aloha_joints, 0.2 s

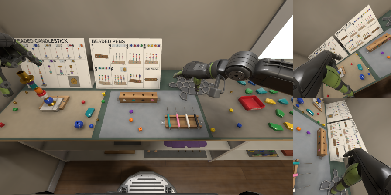R joints 97 64 -98 119 73 -40 3, 495 -177 195, 34 -2 -94, 54 82 18, 72, tips 15 -12 123, 15 105 124, 6 43 75, -10 40 66, -21 39 60. L joints 15 107 24 128 103 -81 44, 339 319 367, 0 0 -100, -100 0 0, 72, tips 15 12 123, 16 -105 124, 6 -44 75, -10 -40 67, -21 -39 60. Torso joints 403. Base. Head 0 50. Camera 98 0 565, 64 0 -77, 0 -100 0
[0.258, 1.864, 0.425, 2.235, 1.800, -1.421, 0.767, 0.75, 0.015, 0.012, 0.123, 0.016, -0.105, 0.124, 0.006, -0.044, 0.075, -0.010, -0.040, 0.067, -0.021, -0.039, 0.060, 1.700, 1.112, -1.709, 2.070, 1.275, -0.696, 0.058, 0.75, 0.015, -0.012, 0.123, 0.015, 0.105, 0.124, 0.006, 0.043, 0.075, -0.010, 0.040, 0.066, -0.021, 0.039, 0.060, 0.403, 0.000, 0.000, 0.000, 0.001, 0.874]

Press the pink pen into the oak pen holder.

[0.258, 1.864, 0.425, 2.235, 1.799, -1.421, 0.767, 0.75, 0.015, 0.012, 0.123, 0.016, -0.106, 0.124, 0.006, -0.044, 0.075, -0.010, -0.040, 0.067, -0.021, -0.039, 0.060, 1.695, 1.134, -1.716, 2.069, 1.395, -0.795, 0.109, 0.75, 0.015, -0.012, 0.123, 0.015, 0.106, 0.124, 0.006, 0.043, 0.075, -0.010, 0.040, 0.066, -0.021, 0.039, 0.059, 0.403, 0.000, 0.000, 0.000, 0.002, 0.874]
